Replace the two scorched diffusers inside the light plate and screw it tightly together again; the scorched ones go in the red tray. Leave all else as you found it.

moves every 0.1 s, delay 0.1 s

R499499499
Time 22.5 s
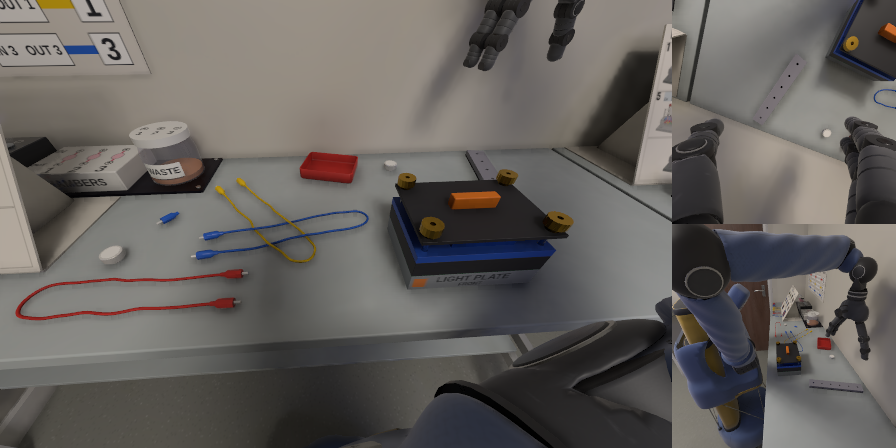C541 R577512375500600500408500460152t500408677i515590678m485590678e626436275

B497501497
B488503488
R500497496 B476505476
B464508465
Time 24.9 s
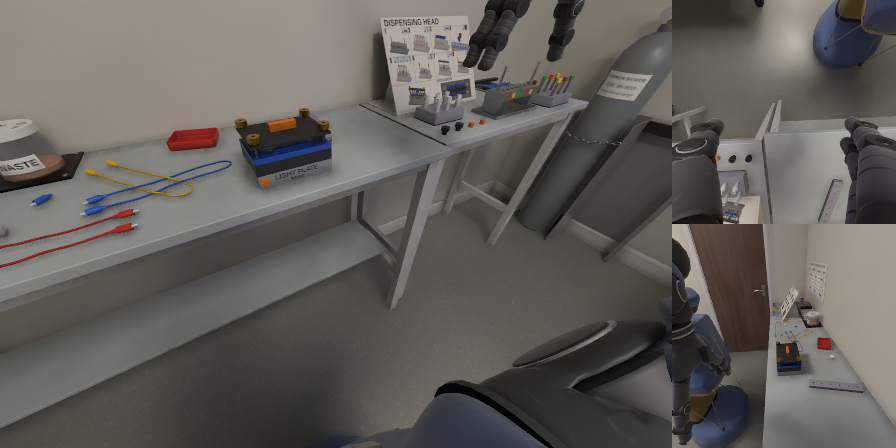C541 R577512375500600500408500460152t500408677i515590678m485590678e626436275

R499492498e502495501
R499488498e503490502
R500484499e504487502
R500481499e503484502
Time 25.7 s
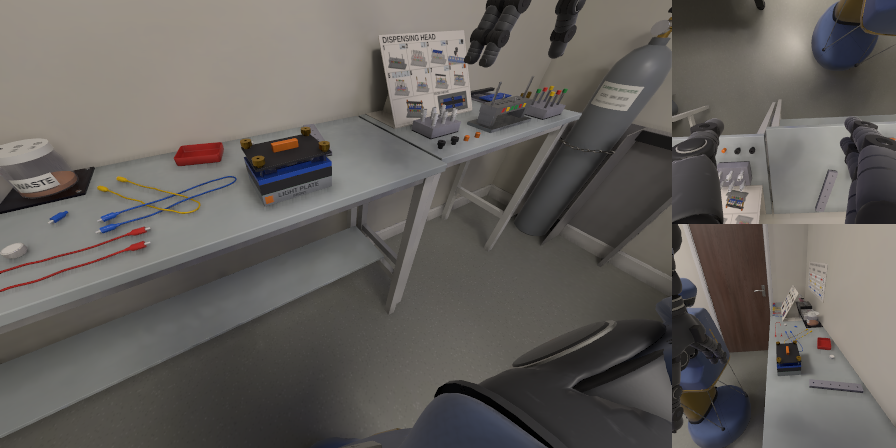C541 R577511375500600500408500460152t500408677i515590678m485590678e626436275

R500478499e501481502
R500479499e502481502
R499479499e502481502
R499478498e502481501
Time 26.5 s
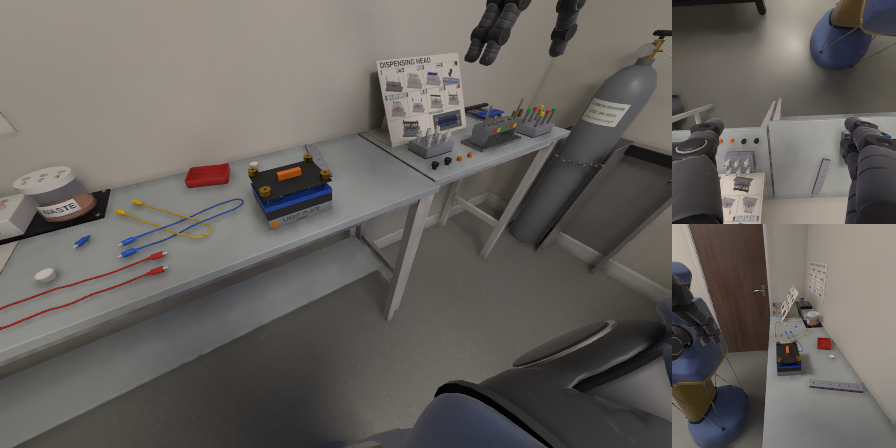C541 R577510375500600500408500460152t500408677i515590678m485590678e625436274

R499478498e502482502
R499479498e502482501
R500480498e503482501
R500478498e502481502
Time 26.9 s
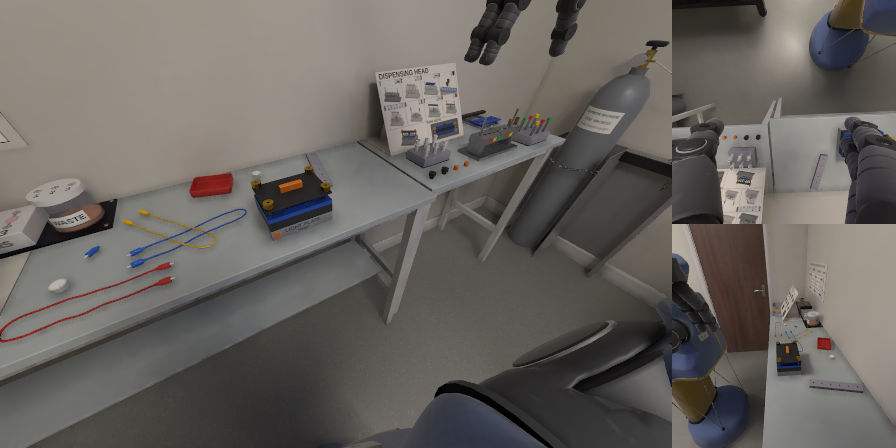C541 R577510375500600500408500460152t500408677i515590678m485590678e625436274

R499479499e502481502
R499479499e502481502
R499478498e502481502
R499477498e502481501
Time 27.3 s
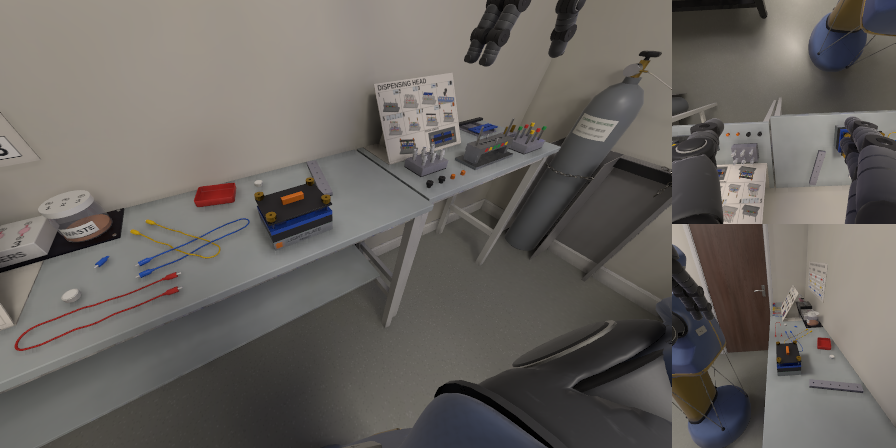C541 R577511375500600500408500460152t500408677i515590678m485590678e625436274

R499478498e502481501
R499479498e503482502
R499479498e502482502
R500478499e501481501
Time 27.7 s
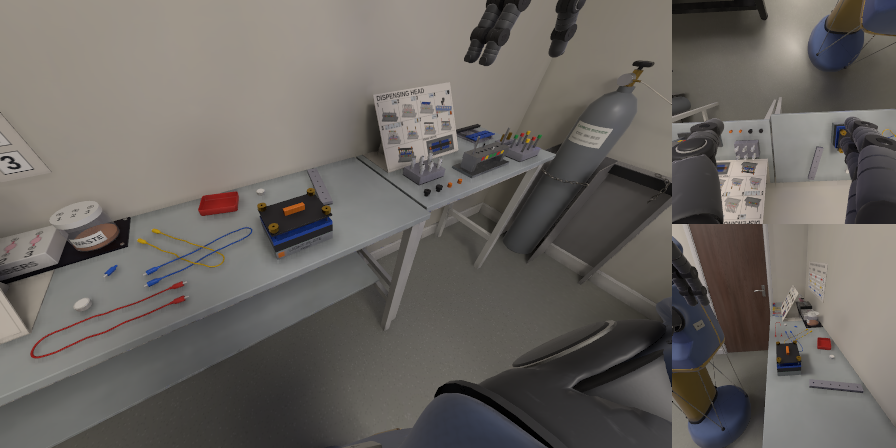C541 R577510375500600500408500460152t500408677i515590678m485590678e625436274

R500479499e502481502
R499479498e503481502
R499478498e502481502
R499479498e503482502
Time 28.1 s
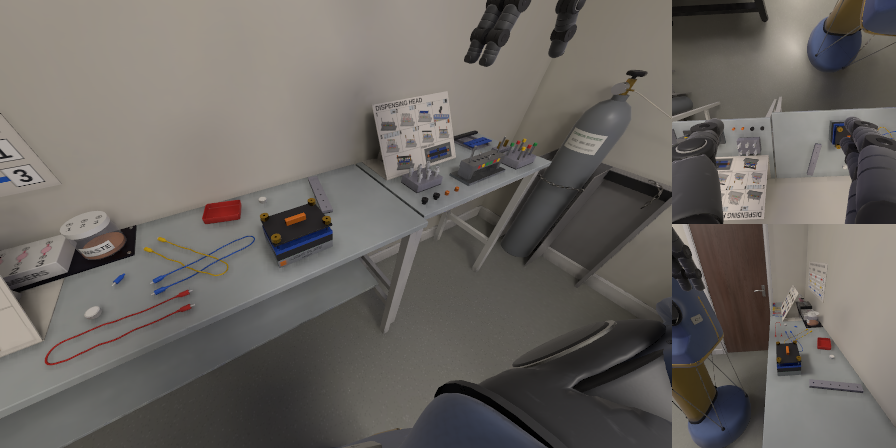C541 R577511375500600500408500460152t500408677i515590678m485590678e625436274

R499483498e505484503
R499487498e506487503
R499491498e504492502
Re502498502
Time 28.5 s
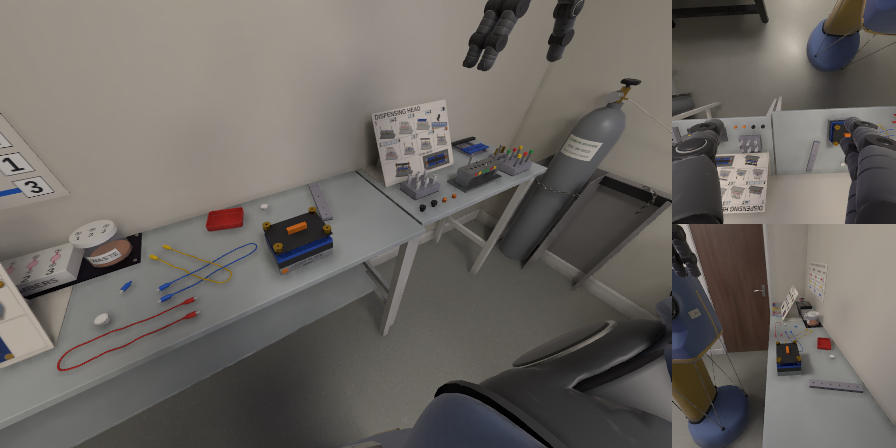C541 R577512375500600500408500460152t500408677i515590678m485590678e626436275

hold
R500497499
hold
R499498498
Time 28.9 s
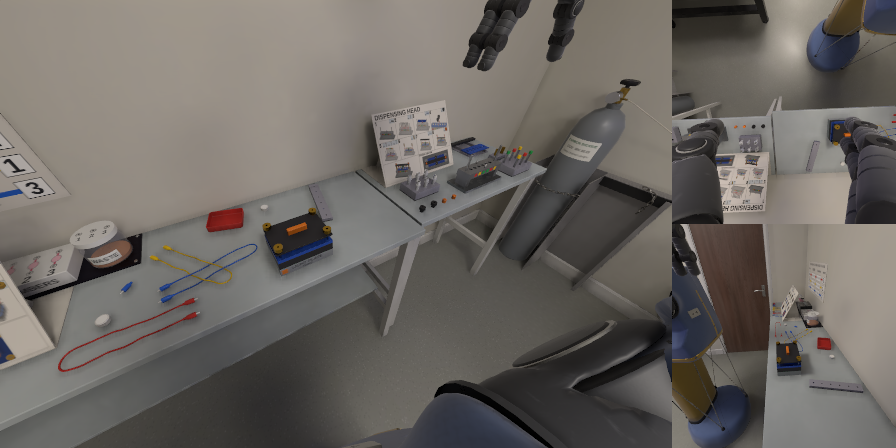C541 R577512375500600500408500460152t500408677i515590678m485590678e626436275

Rt500502500i500498500m500498500
R494503497t500511500i500489500m500489500
R488509495500501500500t500512500i500488500m500488500e503502501
R480518493t500511499i500489499m500489499e502501501
R472526491501502500500t500508499i500490499m500490499e509507509
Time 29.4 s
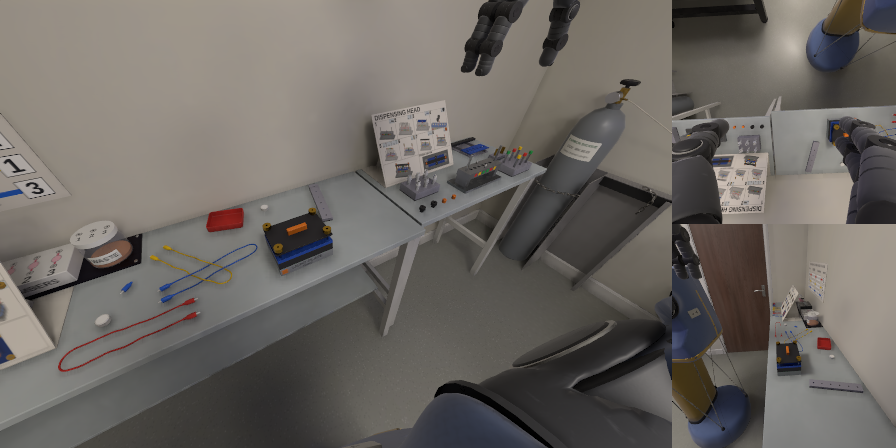C541 R575515374500600500408500461141t500417677i515581679m485581679e626436275

R467531490501503500500t500506500i500489500m500489500e516514518
R465534489t500506500i500488500m500488500e518518525
R464535489500502501500t500506500i500495500m500495500e520522533
R464535489500503501500t500507500i500495500m500495500e517521534
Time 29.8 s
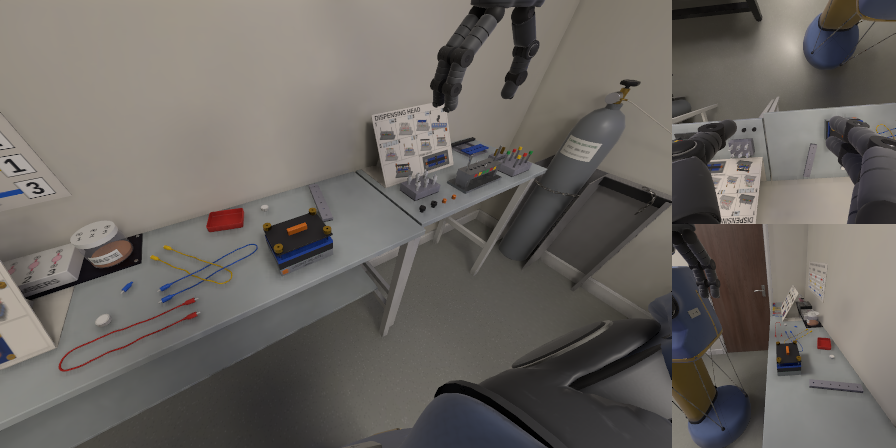C541 R562528371501600500407501464119t500426677i515568678m485568678e630439282

R465533490500502502500i500499500m500499500
R467530489500502502500t500504501i500492500m500492500
R474523491t500499500i500499500m500499500
R482515494500501501500t500503500i500497500m500497500
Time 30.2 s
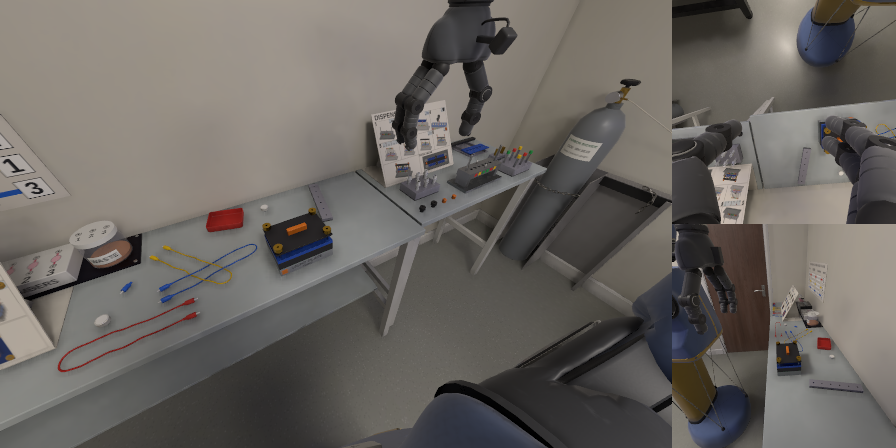C541 R547544366501600500406501467108t500433677i515563678m485563678e631444295

R490507496i500502500m500502500
hold
R500499498
R500499498501500501500
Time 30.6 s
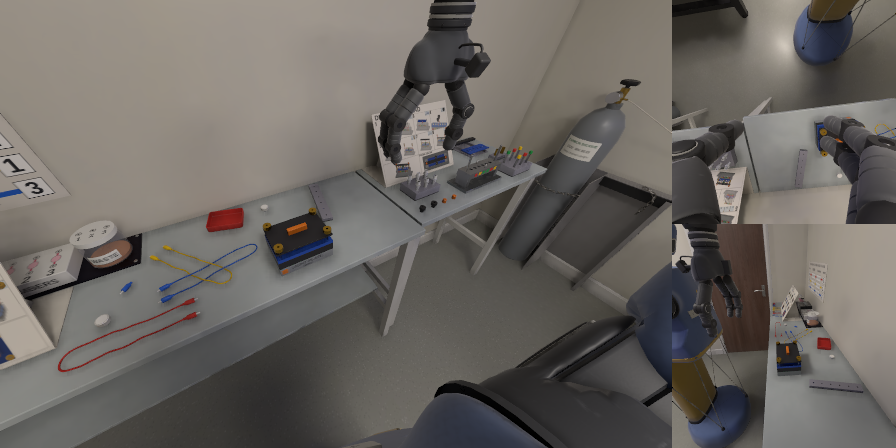C541 R542548365501600500405501468104t500435677i515562678m485562678e631445299

hold
hold
hold
hold
R501498499500501501500
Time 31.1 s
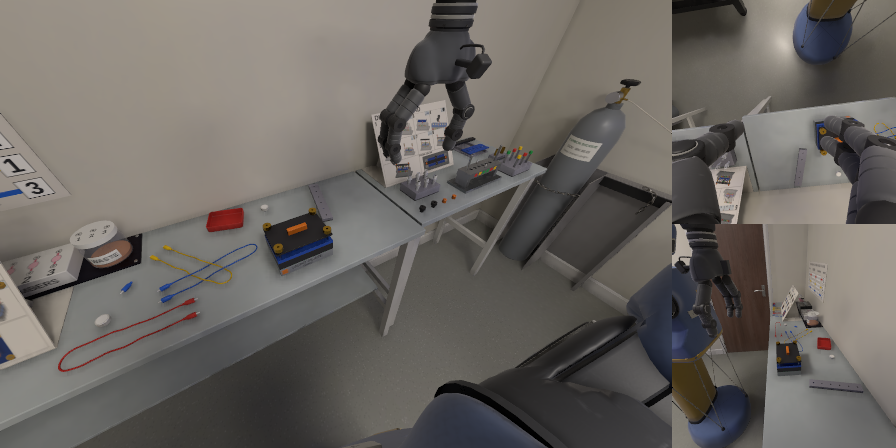C541 R542549365500600500405500468104t500435677i515562678m485562678e632446299

R503498499
R505498499500501501500
R505498499500502501500
R506499500500502501500e509505496
